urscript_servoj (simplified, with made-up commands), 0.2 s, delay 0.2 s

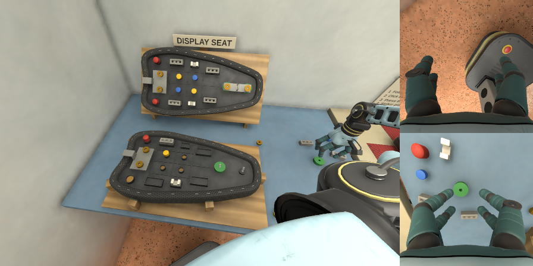R joints 62 106 -104 73 -66 55 80, 194 -694 874, 0 2 -100, 54 84 1, 44, tips 19 -30 132, 19 30 131, -19 30 131, -19 -30 131. L joints -21 28 -41 51 -163 18 -30, 63 318 485, 0 0 -100, 48 -88 0, 112, tips 19 66 131, 19 -66 131, -19 -66 131, -19 66 131. Torso joints 756. Base. Head -29 50. Camera 118 -39 1452, 56 -31 -77, -48 -88 0
right: servoj([1.0834, 1.8577, -1.8108, 1.2716, -1.1577, 0.9626, 1.4037])
right: rq_move(155)
right: set_thumb([0.019, -0.030, 0.132])
right: set_index([0.019, 0.030, 0.131])
right: set_middle([-0.019, 0.030, 0.131])
right: set_ring([-0.019, -0.030, 0.131])
left: servoj([-0.3641, 0.4853, -0.7215, 0.8935, -2.8381, 0.3155, -0.5211])
left: rq_move(0)
left: set_thumb([0.019, 0.066, 0.131])
left: set_index([0.019, -0.066, 0.131])
left: set_middle([-0.019, -0.066, 0.131])
left: set_ring([-0.019, 0.066, 0.131])
set_torso([0.756])
set_base([0.000, 0.000, 0.0000])
set_head([-0.5007, 0.8719])

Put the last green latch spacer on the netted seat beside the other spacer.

right: servoj([1.0752, 1.7514, -1.9296, 1.1197, -1.0168, 0.8827, 1.3547])
right: set_index([0.019, 0.029, 0.131])
left: servoj([-0.3634, 0.4855, -0.7226, 0.8921, -2.8363, 0.3143, -0.5220])
set_base([0.000, 0.000, -0.0001])
